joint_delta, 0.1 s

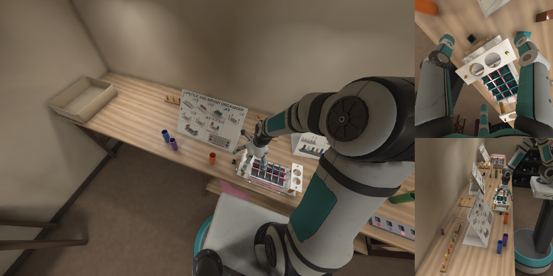R joints -19 19 131 0 30 106, 430 127 949, 1 0 -100, 6 -100 0, 158, tips 0 -90 147, 86 -28 146, 53 73 147, -53 73 147, -86 -28 146. Torso joints 742. Base. Camera 8 214 1676, 52 20 -83, 36 -93 0

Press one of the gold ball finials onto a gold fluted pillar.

R501500500500500499500t500505500i497501501m499499500r500500500l503501501 B500500500
